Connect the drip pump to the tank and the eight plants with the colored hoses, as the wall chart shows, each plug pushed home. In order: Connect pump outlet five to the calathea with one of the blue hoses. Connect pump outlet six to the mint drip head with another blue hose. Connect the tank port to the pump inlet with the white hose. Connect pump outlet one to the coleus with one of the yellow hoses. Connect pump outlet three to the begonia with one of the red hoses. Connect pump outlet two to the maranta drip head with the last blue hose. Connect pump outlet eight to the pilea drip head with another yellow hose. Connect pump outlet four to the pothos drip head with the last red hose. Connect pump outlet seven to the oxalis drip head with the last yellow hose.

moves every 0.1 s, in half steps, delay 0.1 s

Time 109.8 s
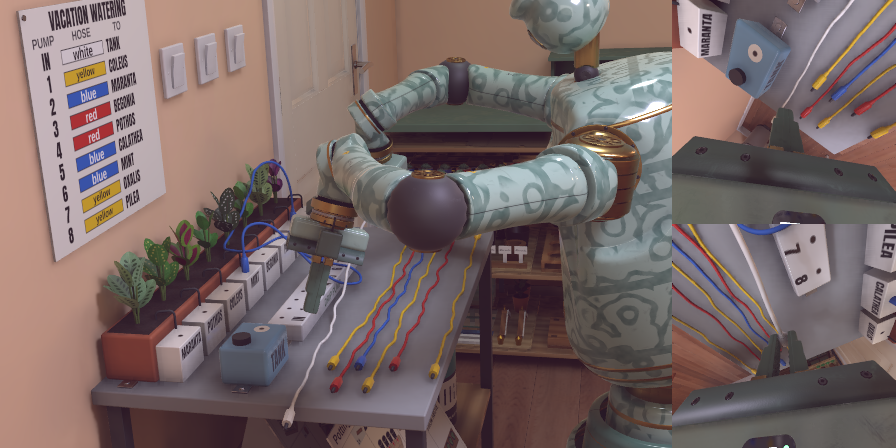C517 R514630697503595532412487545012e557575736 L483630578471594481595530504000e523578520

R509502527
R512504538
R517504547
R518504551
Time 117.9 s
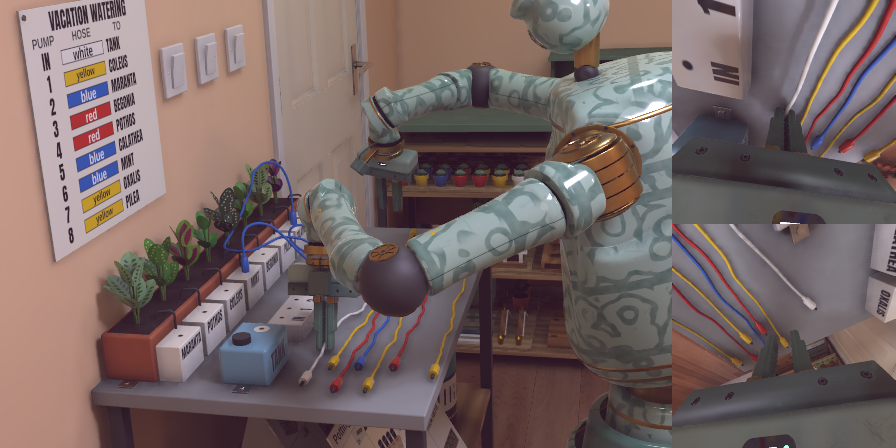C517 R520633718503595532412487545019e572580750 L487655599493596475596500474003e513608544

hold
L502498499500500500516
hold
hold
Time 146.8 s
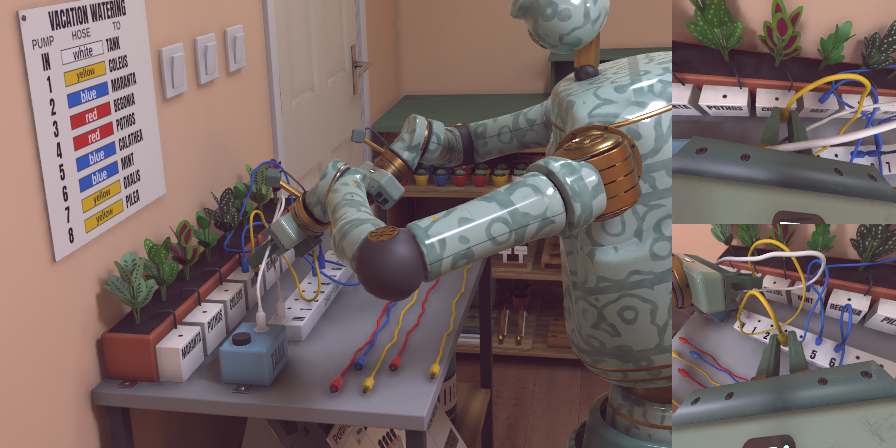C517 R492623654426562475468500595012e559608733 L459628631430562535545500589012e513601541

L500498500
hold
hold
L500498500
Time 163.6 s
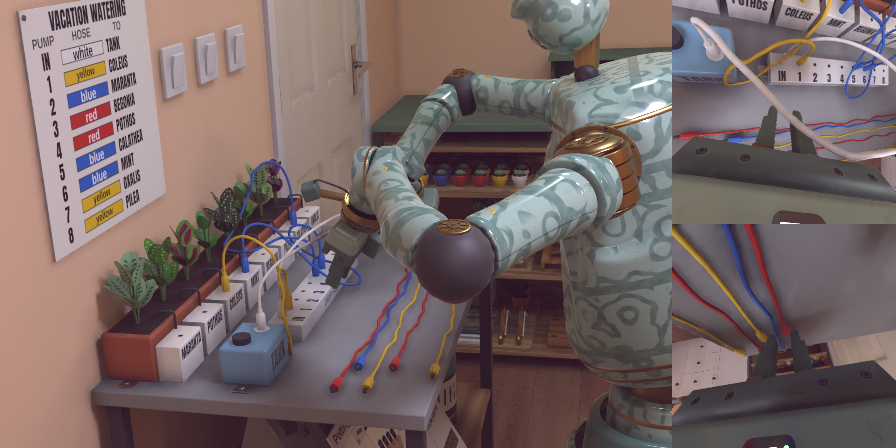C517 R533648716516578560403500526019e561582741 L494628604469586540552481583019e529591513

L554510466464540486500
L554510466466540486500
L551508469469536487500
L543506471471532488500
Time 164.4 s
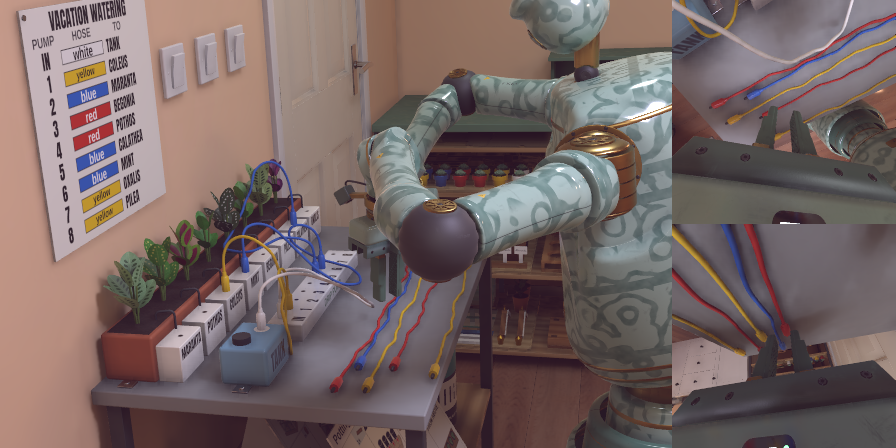C517 R533648716516579560403500526019e561582741 L513632592495599509583499555019e525586516

hold
hold
hold
hold
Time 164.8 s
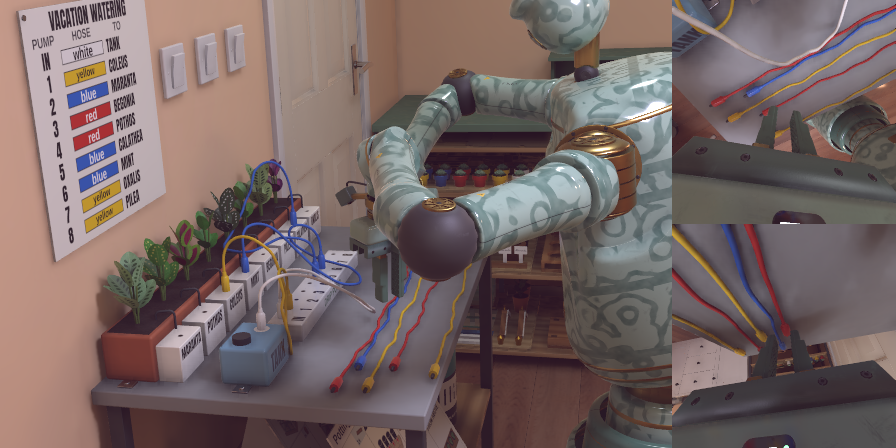C517 R533648716516579560403500526019e561582741 L513632592497600508584499554019e525586517

hold
L503500501
hold
hold
hold
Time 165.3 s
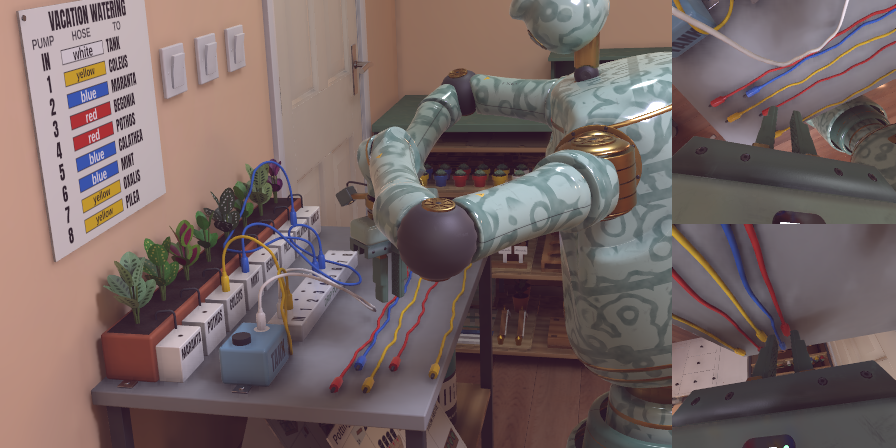C517 R533648716516579560403500526019e561582741 L513632592497600508584499554019e525586517

hold
L497502497496504499500
L493504492491510499500
L489508485483518499500
L483510478476526497500
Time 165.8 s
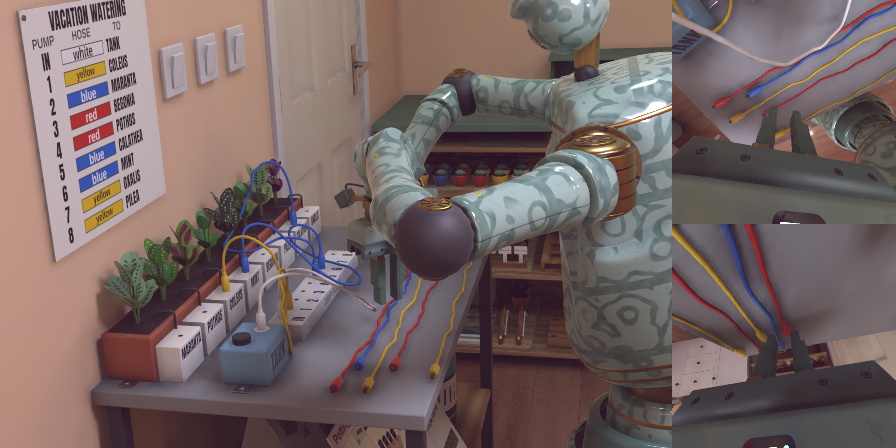C517 R533648716516579560403500526019e561582741 L512633590498600502588501548019e523586518

L476512472470532497500
L474514471467534496500
L473514469465536496500
L471514469465536496500
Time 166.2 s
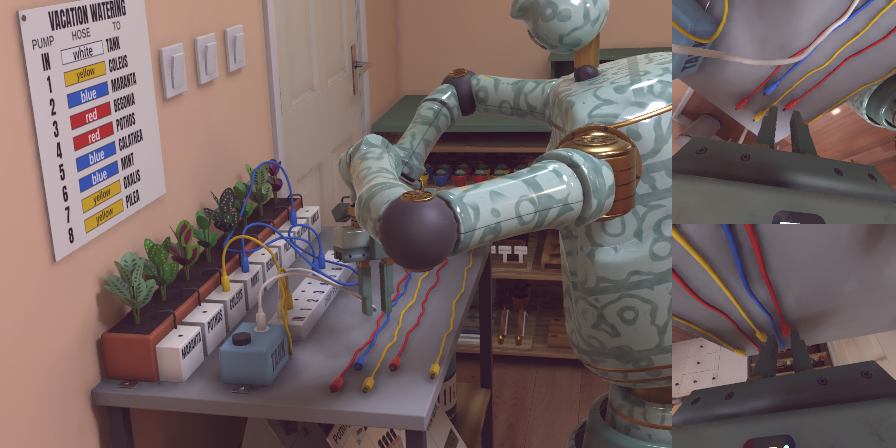C517 R533648716516578560403500526019e561582741 L506637584499598479597506525019e519585525

L471516469465536496500
L471520467465536496500e482492535
L469526468465536496500e483490533
L467532469467534496500e484498530
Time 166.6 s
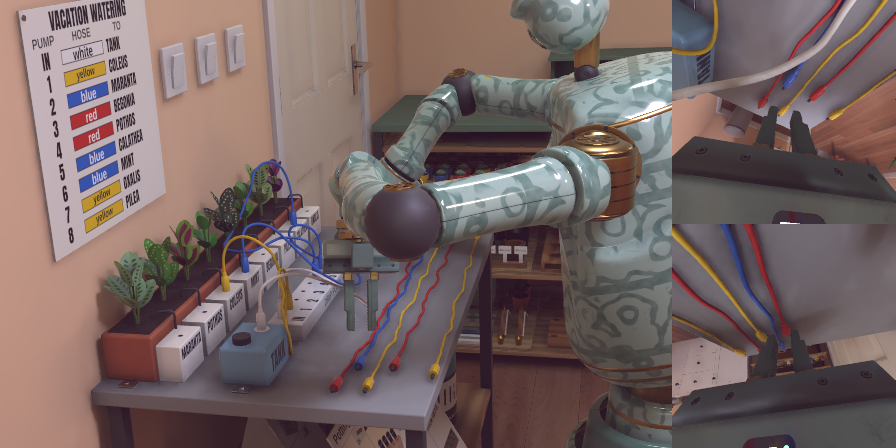C517 R533648716516578560403500526019e562582741 L501640579495591459600506501019e516584529

L469534470470532497500
L473530475474528498500
L481522481480520498500e493506517
L488514489487512500500e495496510
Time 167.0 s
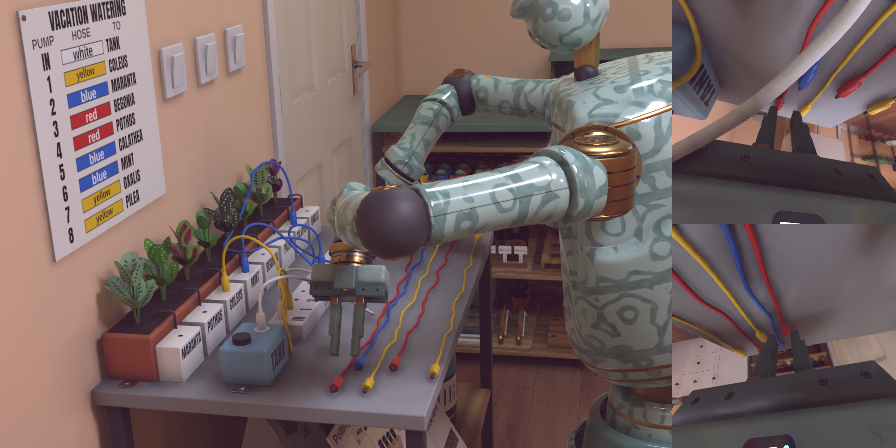C517 R533648716516578560403500526019e562582741 L494648572486580442597500477019e513585535

L494506495494506502500
hold
hold
hold
hold
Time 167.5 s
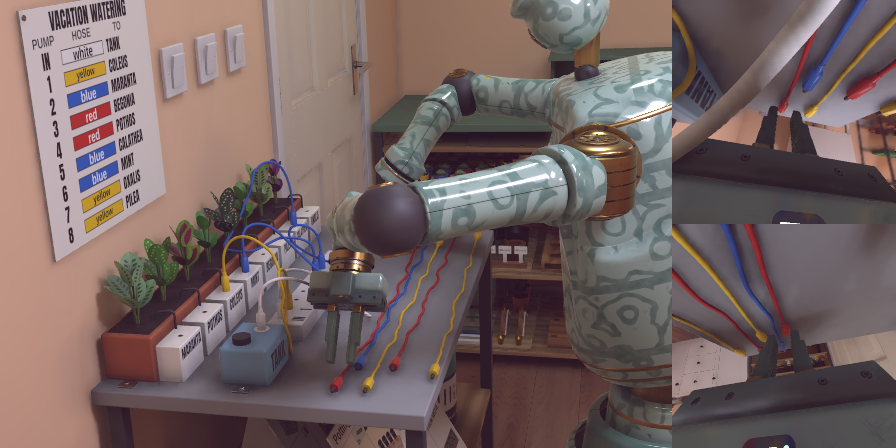C517 R533648716516579560403500526019e562582741 L493649572484579440597500474019e512585536

R502504508 L498502494500502500500
R504508520500502500500 L496508489500506500500
R505514528 L495514485500508500500
R504518532500502500500 L493518485500506500500
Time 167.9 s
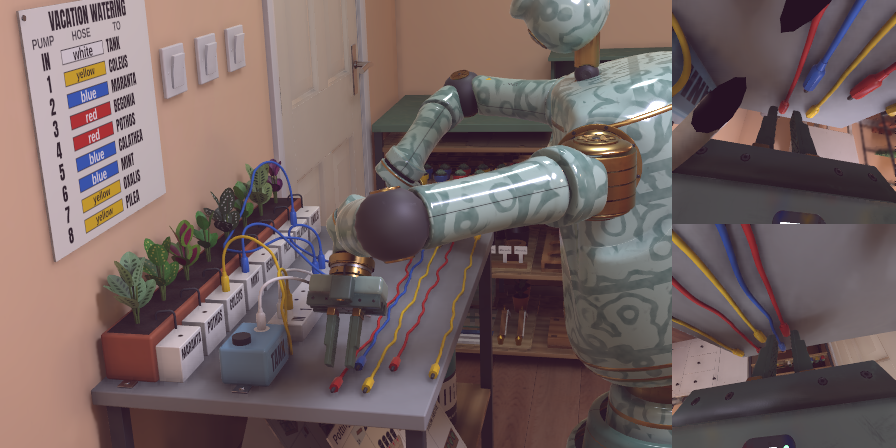C517 R533650720517579560404500527019e564583743 L493650570482579441596500471019e514587534

R503518524 L493518485500504500500
R500512515 L496514489
R497508505 L499508492
R494504500 L501504496
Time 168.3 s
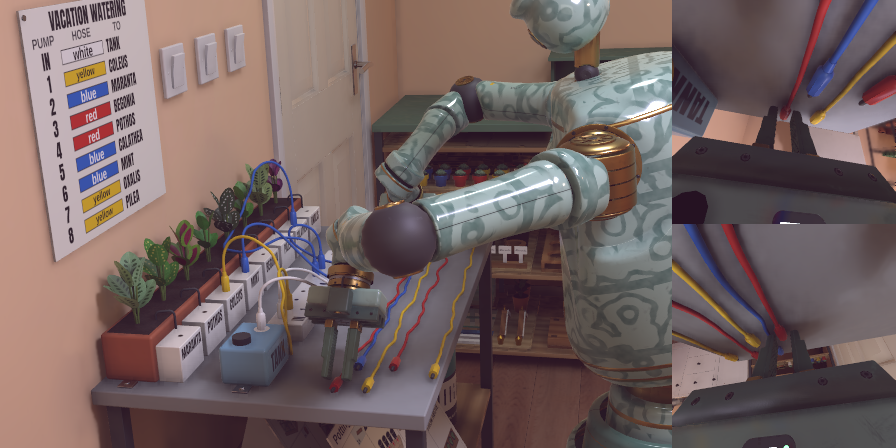C517 R534653723517578559404501527019e566586745 L492653568481579441595500469019e515590532

R494504495 L499504498
R496506493 L499504498
R498506494 L501504497
R501506497
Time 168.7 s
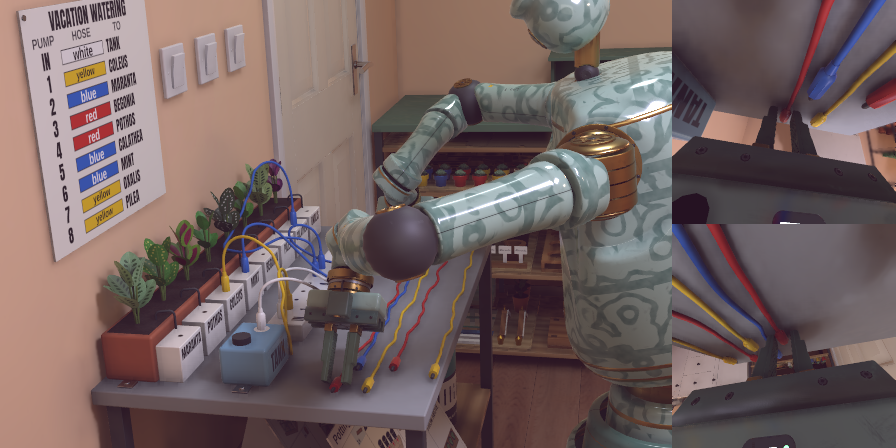C517 R532654722517578560404501527019e565588744 L491654567481579441595500469019e515591531

L502502499
hold
hold
R502502499500500500480 L500500500500500500481
hold
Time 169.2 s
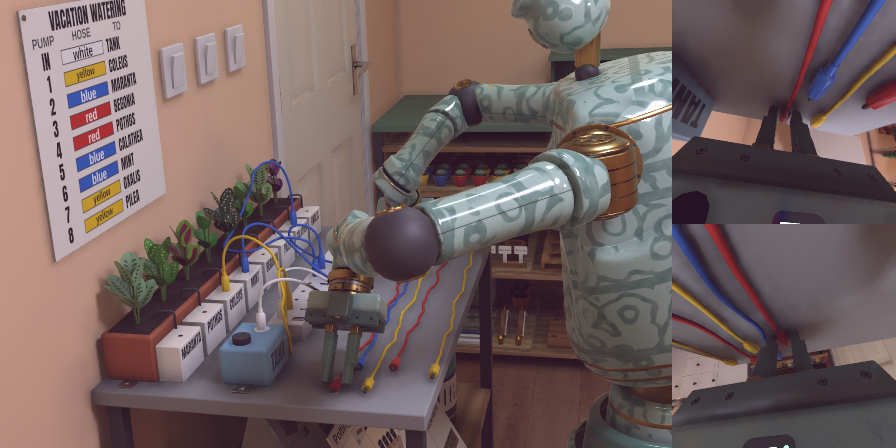C517 R532655722517578560404500527015e565588744 L491655567481579441595500469018e515591531

hold
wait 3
R501496497 L508492498
R503486495 L514480498
R503470489496502501500 L524462497503498501500
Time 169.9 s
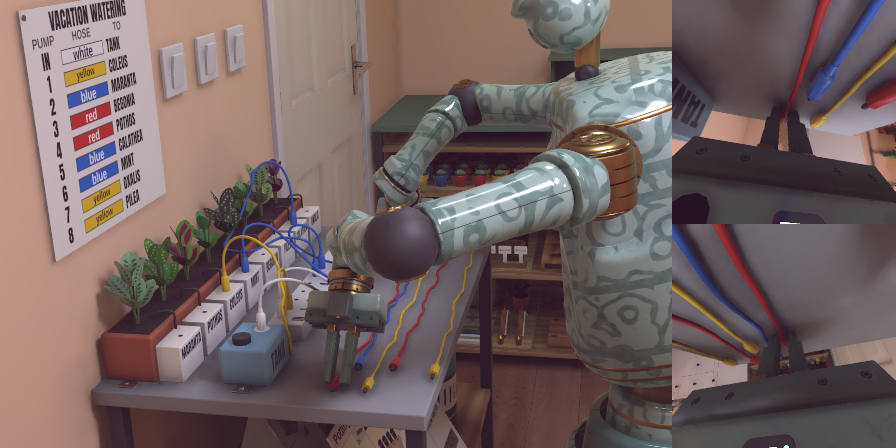C517 R532655722517578560404500527012e565588744 L492654567481579441595500469012e515591531

R503456482495504506500 L534446500507496502500
R495444470490512514500 L539440511513492502500
R489436459484518522500 L539440523520486504500
R484432450476522529500 L537442537528480508500
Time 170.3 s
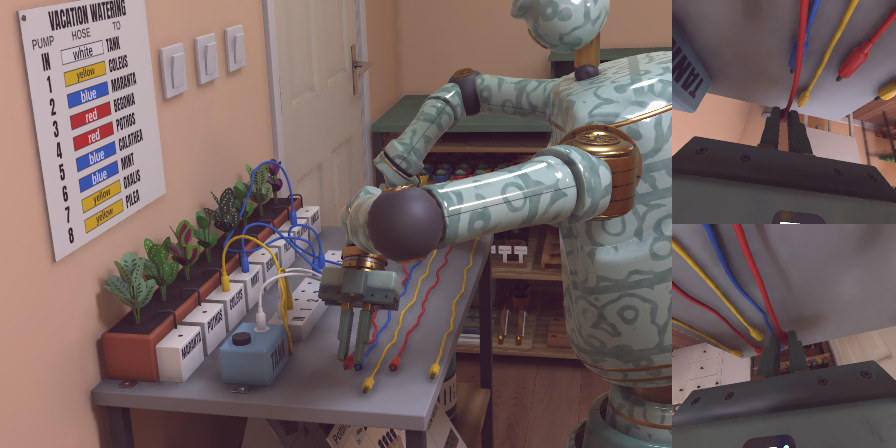C517 R532646718515581556405497531012e565581744 L498645567481581445596503472012e517583528

R482430443473526534500 L535446545533478511500
R477428440472528536500 L533446550535476512500
R473430441470528537500 L528448554537476511500
R464440446469526535500 L519454561539476511500
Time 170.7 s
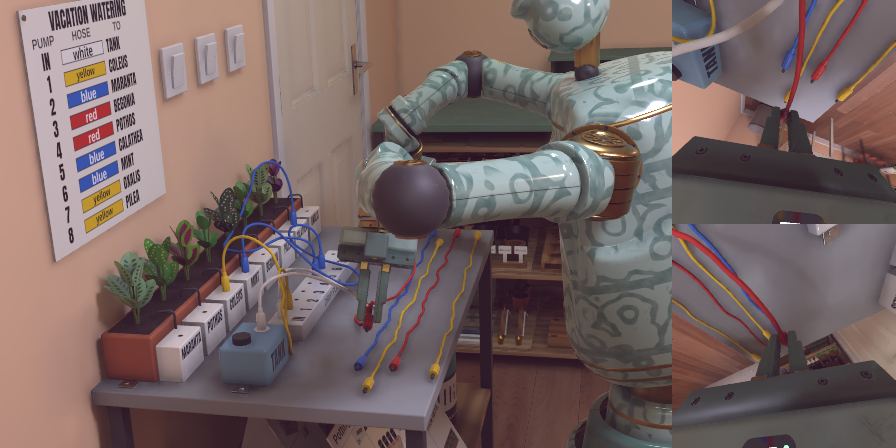C517 R528632707503592538415482549012e567572745 L505633576481590462598515488012e519575526

R453452450471526534500 L510460570542476512500
R437468455473526534500 L495470582542474514500
R426480459473524534500 L485478591545472515500
R419486463474524536500 L479480599547472515500
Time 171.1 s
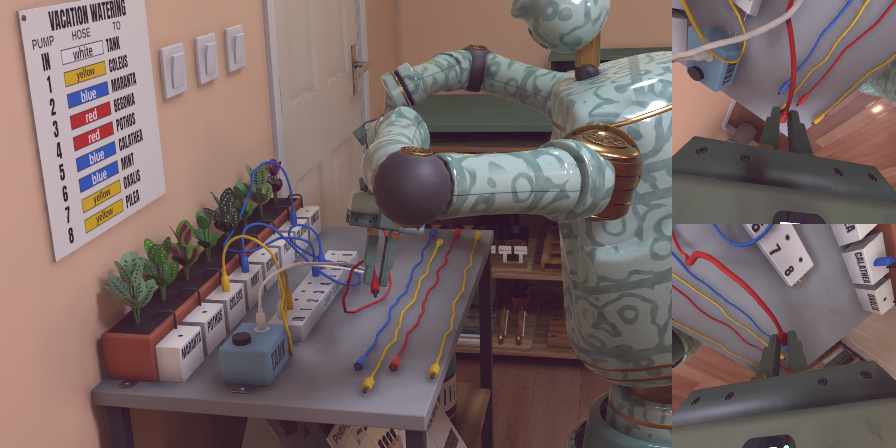C517 R516621695482597518434475571012e567572745 L507624593477597488596525515012e517573528

R417488463474524536500 L477480600547474515500
R417486463474524536500 L475480598547472516500
R417486463475524533500 L475480598549472516500
R417486463475524533500 L475478600549472516500
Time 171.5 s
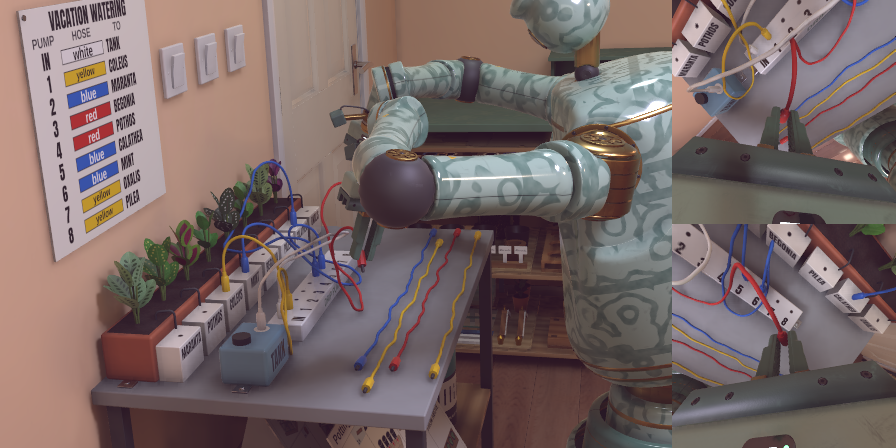C517 R499618687461592505454476585012e563578742 L502620613466593513587526542012e513576535

R417488463474524536500 L476478596547472516500
R423494468474524536500 L476488590547474516500
R431502474475522533500 L477502579545476515500
R443520480477522533500 L476528562542476514500
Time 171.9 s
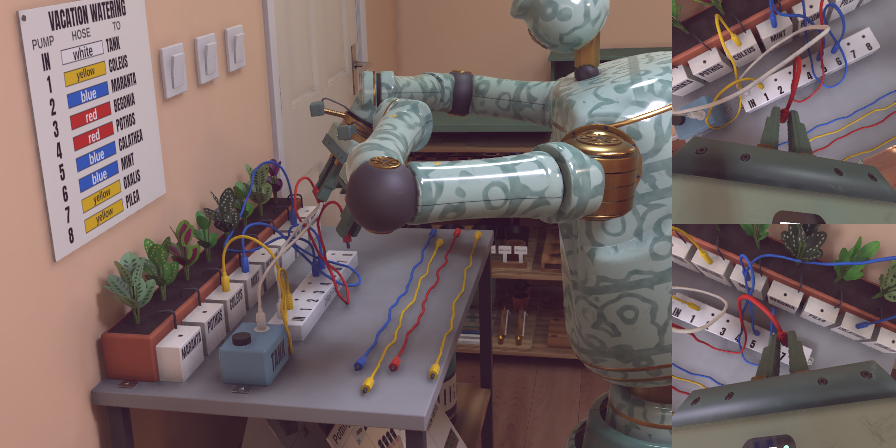C517 R484616681444583498472483595012e559583739 L497617630454583531576518562012e510579542

R456538487480520529500 L476554543538478513500
R468548493481518527500 L481570527533482511500
R476550497484516522500 L484570516528484510500
R485540499488512516500 L488556510519488508500
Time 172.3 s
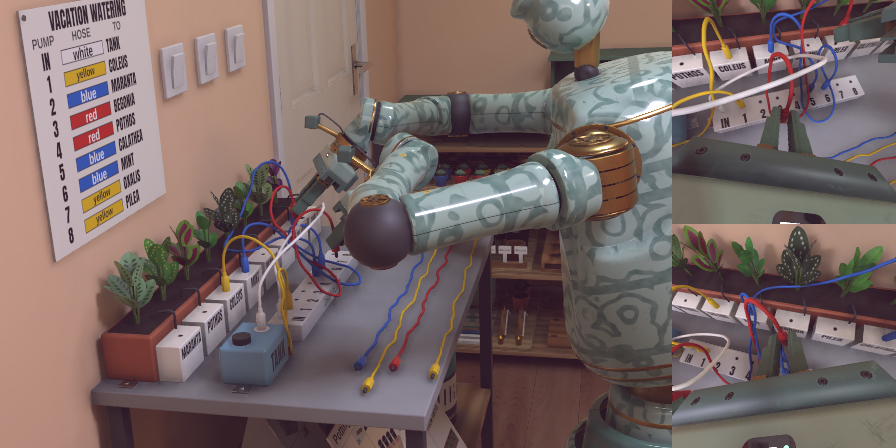C517 R474622678428569496489494599012e559593737 L492626640442569543564506577012e510594546

R491526499493506511500 L494538506513492506500
R497512499495502506500 L499518503
R502506499
hold
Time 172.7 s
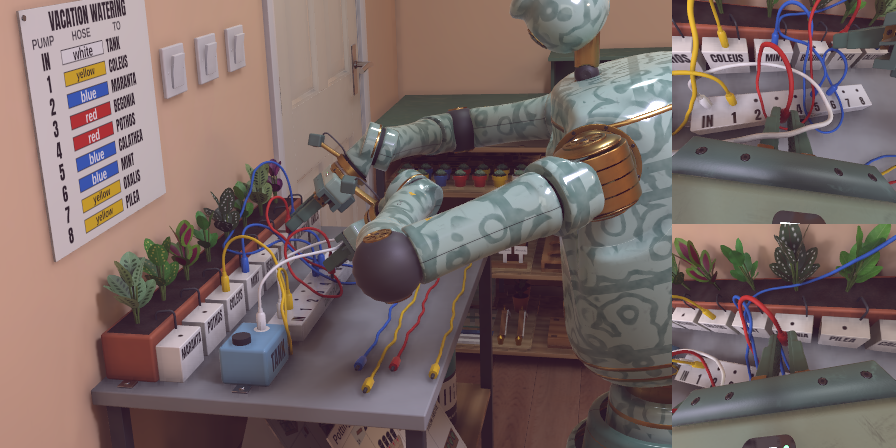C517 R471628678422562496495500600012e560600737 L490635641436562546559500581012e512604545

hold
hold
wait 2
R490502503 L490502503
R479506507 L478504509
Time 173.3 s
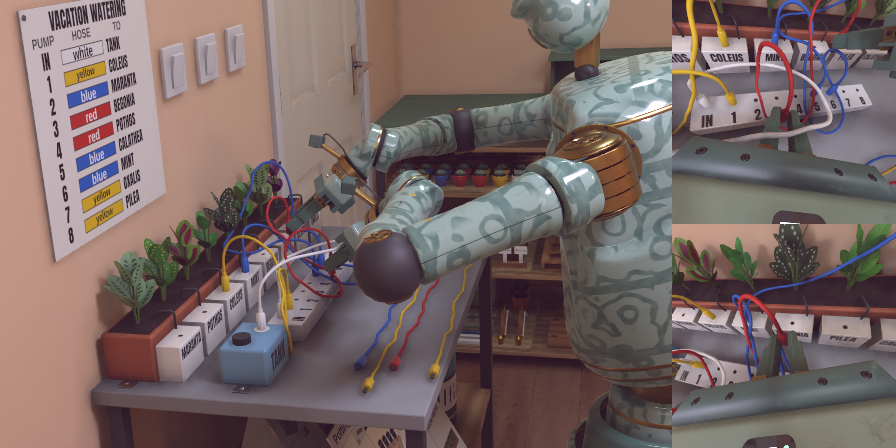C517 R471628678422562496495500600012e560601737 L490635641436562546559500581012e512604545

R463512510 L461510517
R451516511 L450514520
R451518509 L452516520
R461518508 L461516517
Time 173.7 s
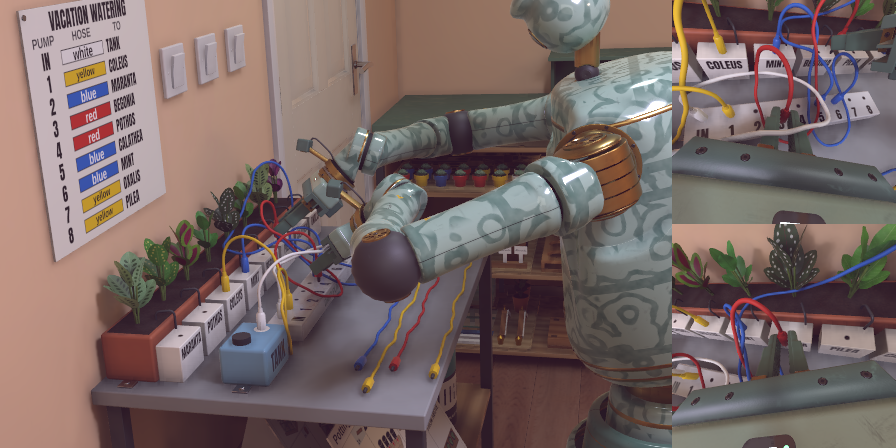C517 R463631680422562496495500600012e557601733 L481638645436562546559500581012e511604548

R478514505 L478512509
R492508502 L491508505
R498504501
hold
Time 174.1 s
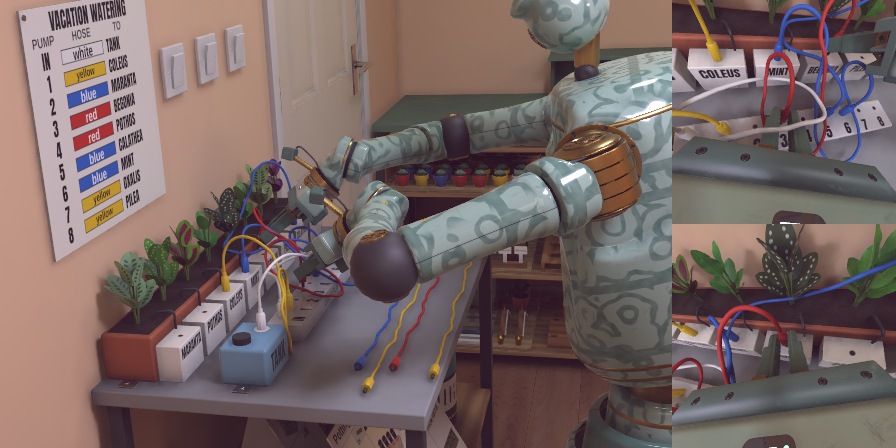C517 R459634681422562496495500600012e556602732 L477640647436562546559500581012e511605550

hold
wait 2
R502498499 L502500499
R501500497 L502502499
R501502497 L502506499
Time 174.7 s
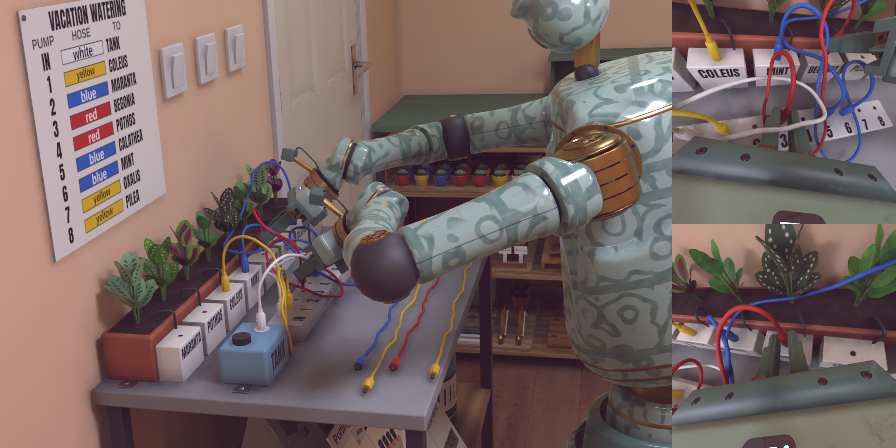C517 R458634681422562496495500600012e556603732 L477641647436562546559500581012e511605550

R499506498 L500508500
R499510498 L501510502
R499512498 L501510502
R502512499 L502512499502500499500
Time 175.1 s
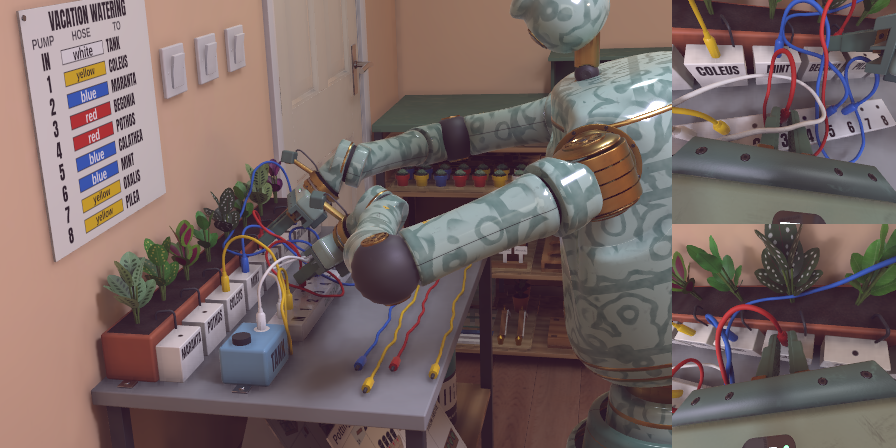C517 R458636681422562496495500600012e556603731 L477642647436562546559500581012e511606550

R502512499 L502514499
R501516497 L502516499
R501518497 L501518502
R501520497499500498500 L501522502
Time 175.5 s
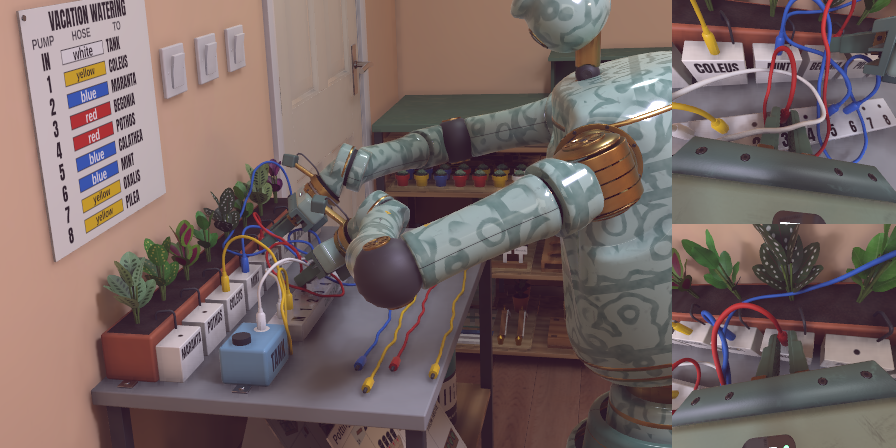C517 R458637681421561496495500600012e556604731 L477644647435560547559500581012e512607549

R501522497 L501524502
R501526497 L501526502
R501528497 L500526500
R501526497 L500530500
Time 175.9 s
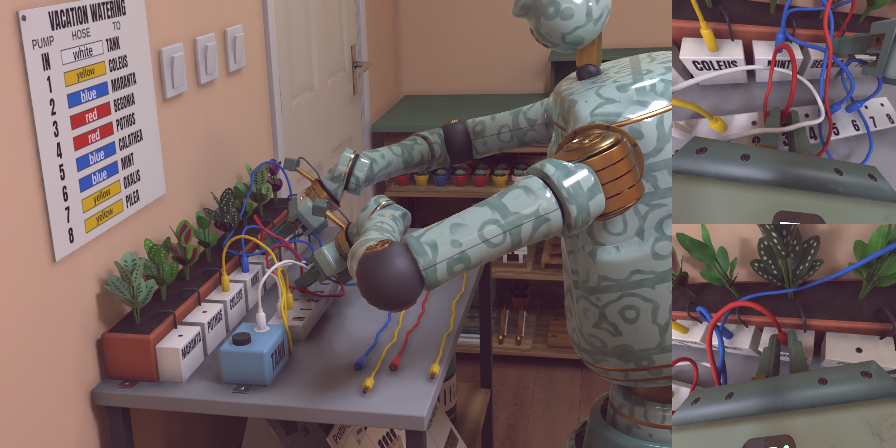C517 R458639681420560496495500600012e557606731 L477645647435560547559500581012e512608549

R501532497 L500536500
R498504501499500498500 L498504501499500496500
R498504501499500496500
hold
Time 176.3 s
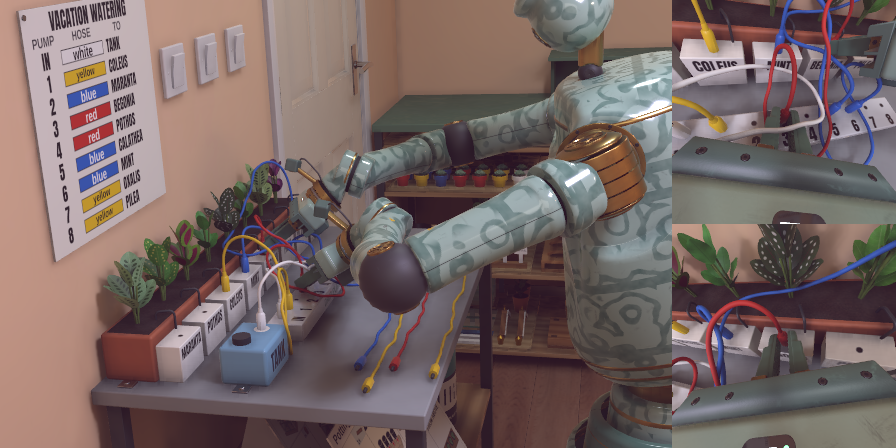C517 R458639681420559496495500600012e557606731 L477645647434558547559500581012e512609549

hold
hold
hold
R502502499501500496500 L503500501496500495500
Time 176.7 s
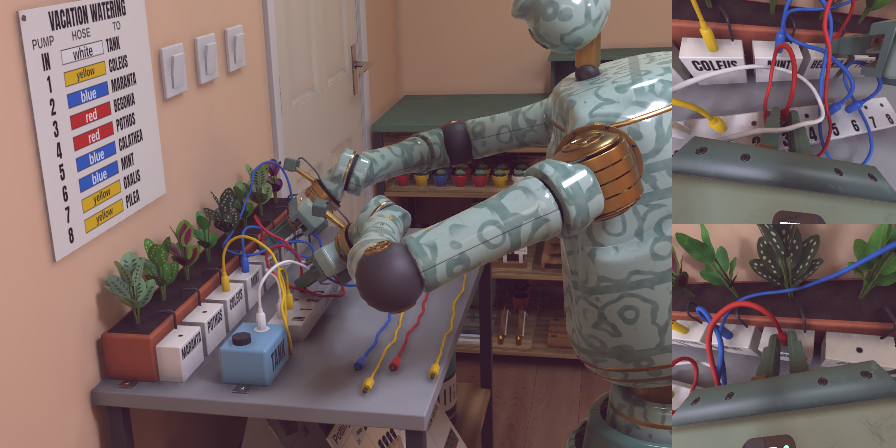C517 R458639681420560496495500600012e557606731 L477645647435560547559500581012e512609549

R502500499 L503498501
hold
L502498499
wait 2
R502498499
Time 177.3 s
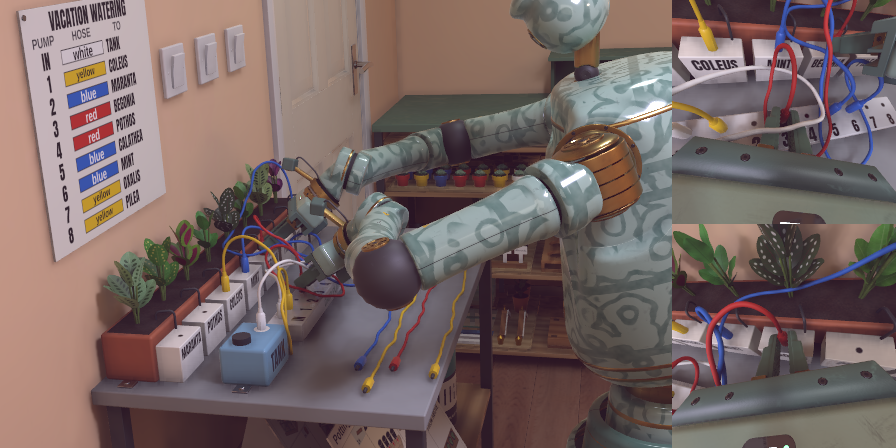C517 R458639681422562496495500600012e556605731 L477645647436562546559500581012e512608550

R502496499
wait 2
R502496499500500500510 L502498499500500500510
R502496499500500500507 L502498499500500500507
hold
R502500499
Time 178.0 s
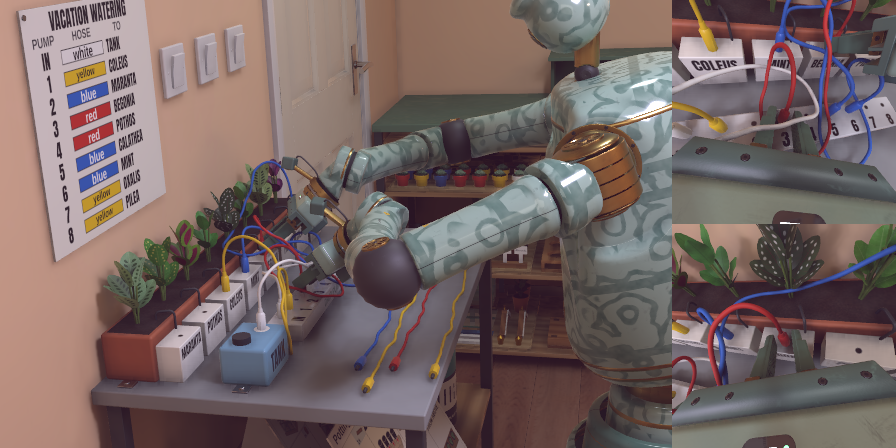C517 R458638681422562496495500600019e556605731 L477645647436562546559500581019e512607550

R506494500 L507496496
R517482501 L517486488499500496500
R536460501 L536470474495500491500
R558440503 L556454459489500487500
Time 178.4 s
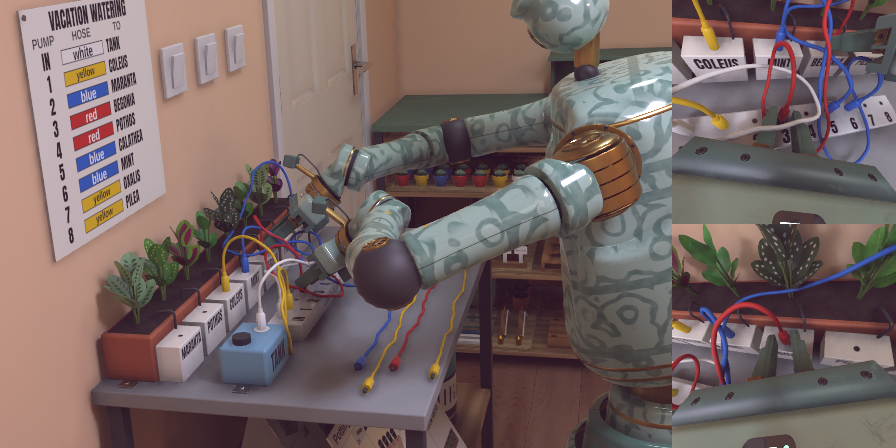C517 R460637681422562496495500600019e557604732 L479644646437563546559500581019e512607549

R569430505502498499500 L570448450484502484500
R573434510505496494500 L573450447481504479500
R567452514508492487500 L568462449473506473500
R557476520515486481500 L558480458465510469500
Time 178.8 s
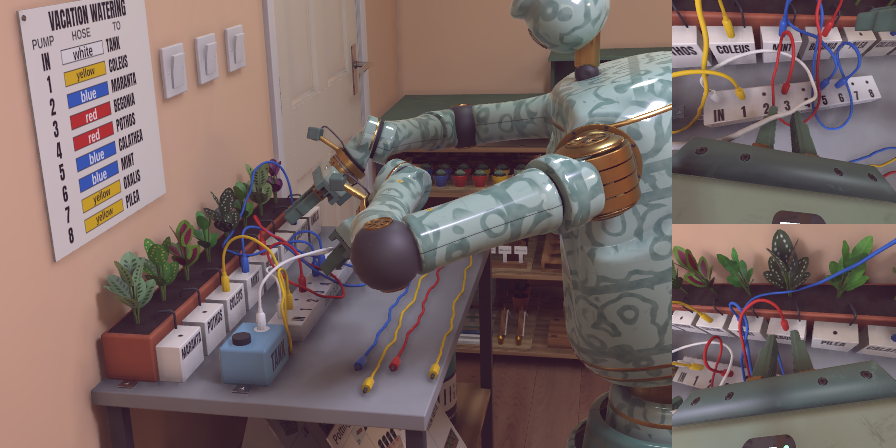C517 R473624682422563496494499600019e562598740 L492634636445573540560501580019e511597543

R548496525520482477500 L548494466460512467500
R543506528521480472500 L542500468459514465500
R541508529523480472500 L542500468459514465500
R543508530523480472500 L542498468457516465500
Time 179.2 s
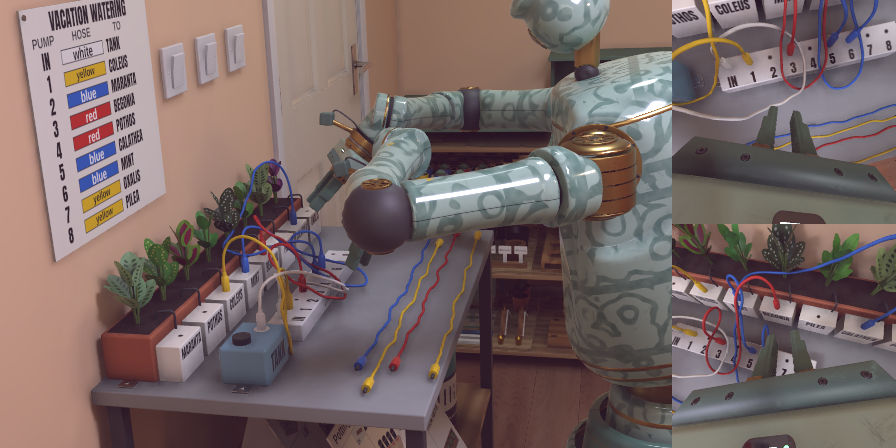C517 R483621687433574496481489598019e566590745 L502631629467591523567506574019e509585545

R549510535524478469500 L533498464459518469500
R555510539525476467500 L523498461460524475500
R560510544526474464500 L511498455464530480500
R566510548528474464500 L499496452465536484500
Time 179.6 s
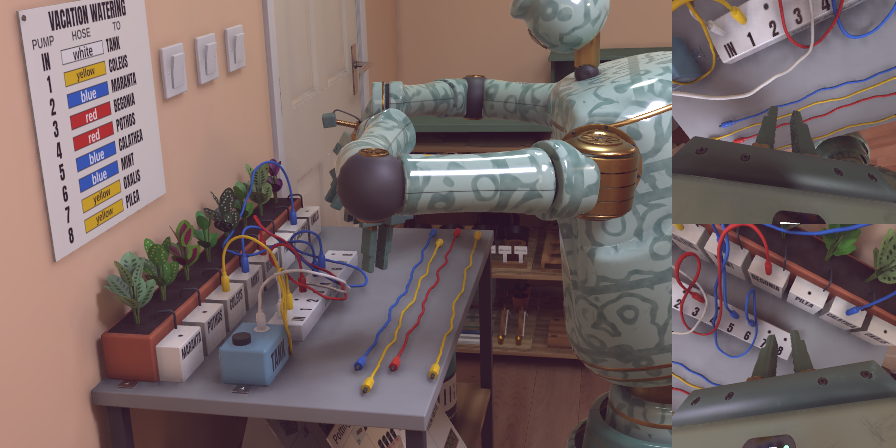C517 R493623694450587500463478590019e569585747 L509631621489599498578510562019e508577551

R570510553530474463500 L494498449467538488500
R570510555532472461500 L490498449467540489500
R570510555532472461500 L490498449467540489500
R573508557532472461500 L488496449467540489500
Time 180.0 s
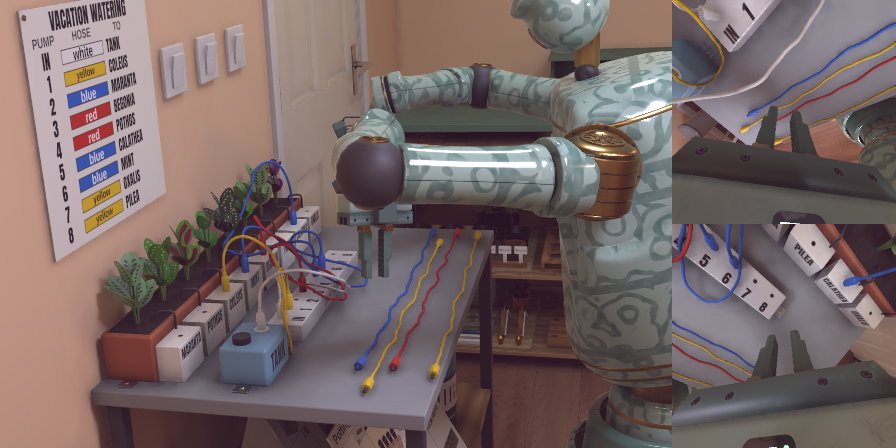C517 R507625704473595512440474576019e572580750 L508631611495597477592513536019e508573552

R573510557532472461500 L489498451469540489500
R570512555532472461500 L489502451469538489500
R570522553532472461500 L488514456470536491500e500488513
R570538549530472461500 L490528463472534492500e498496513
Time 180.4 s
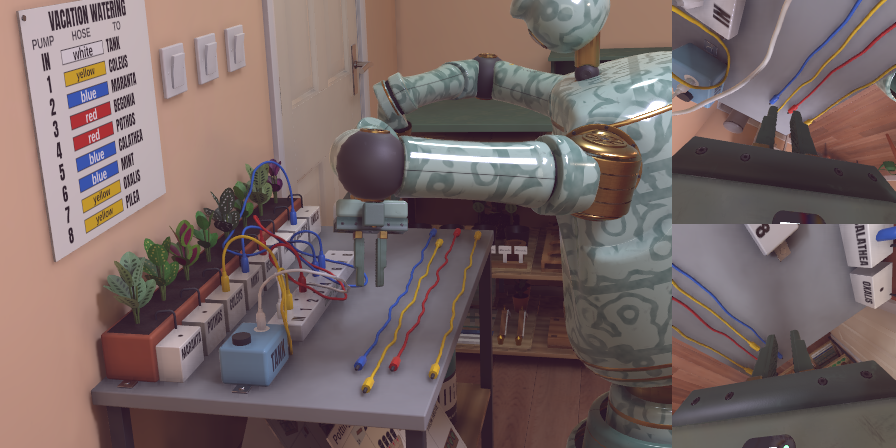C517 R521628716495595530420478556019e575575751 L506631601493590458599510505019e508571553

R567554546530474461500 L493544471477530493500e495508518
R566568542530474463500 L494558475479526492500e493526517
R556568539526478469500 L494558475484520495500e494538508
R546558540518482477500 L494548475489516497500e497538497
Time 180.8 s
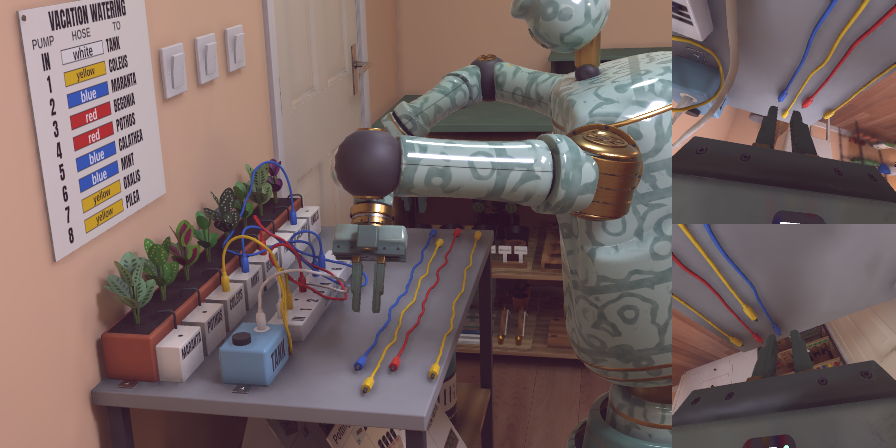C517 R537640727513584552406493533019e576579752 L503642593487581443598502480019e507575556

R532540534510490486500 L495532477493510498500
R519522526506496494500 L497518484
R509510514 L499508490
R504502507 L500502494
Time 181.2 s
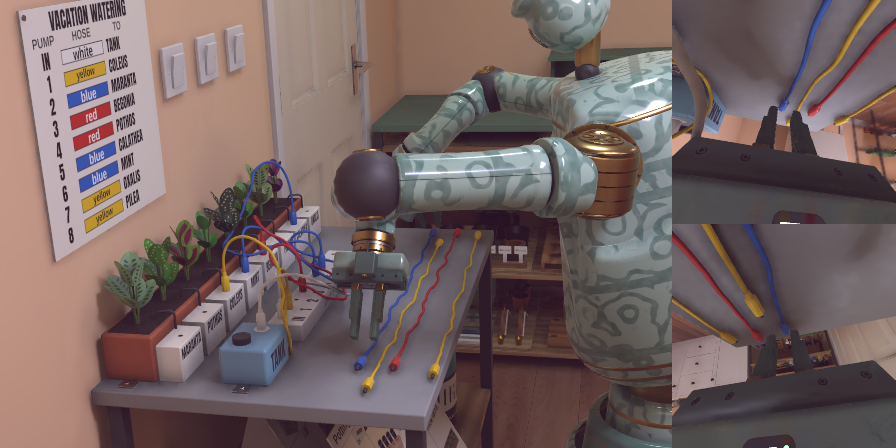C517 R542648733516579559404500527019e579583753 L502648589484579440597499474019e507579555

hold
hold
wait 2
R501504504 L499504496500504500500
R501510510499502498500 L497510490500506500500
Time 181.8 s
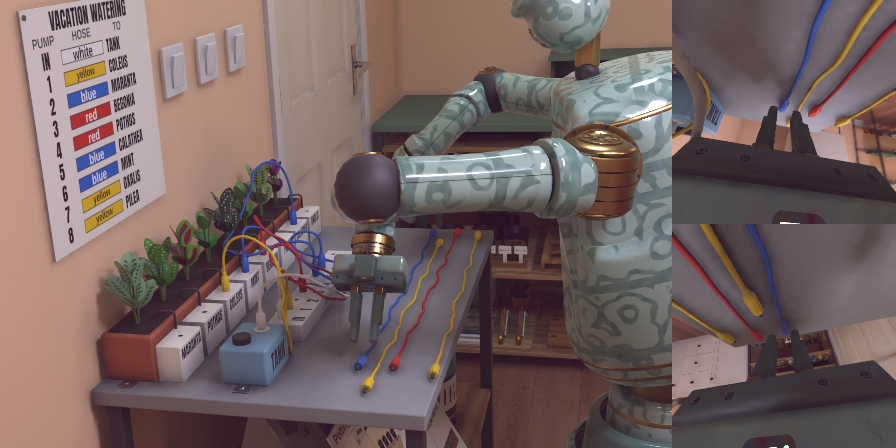C517 R543648734516579559404500527019e579584754 L502648589484579441597500474019e507580554

R503518516 L497516484500506500500
R504522520500502500500 L496520480500508500500
R506522519 L496520482
R504518513 L498520486
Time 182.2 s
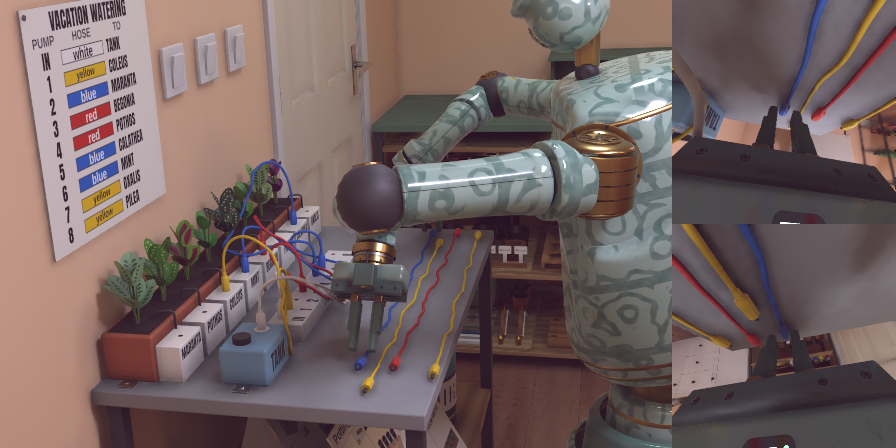C517 R543652737518579559404501528019e582587755 L501652585481579441595499469019e508584550

R502514508 L497514490
R501508504 L499508496
L499502498
hold
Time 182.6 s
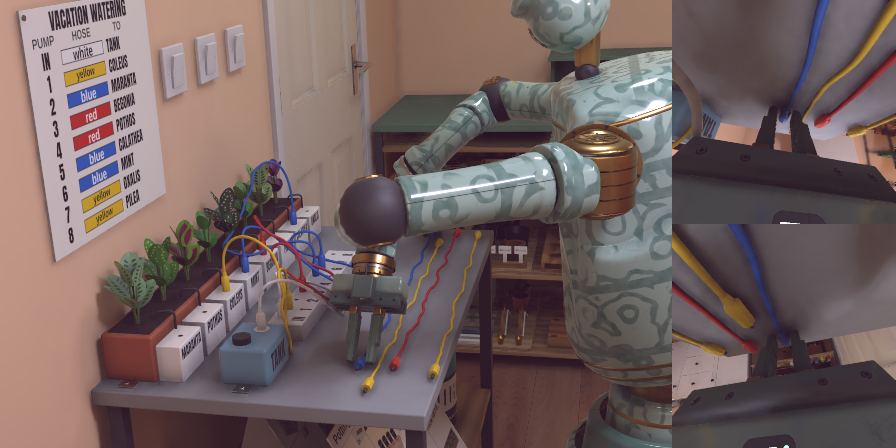C517 R543655739518579559404500528019e583589755 L501655584481579441595500469019e508586549

hold
R500502500500502500481 L502502499500500500481
hold
hold
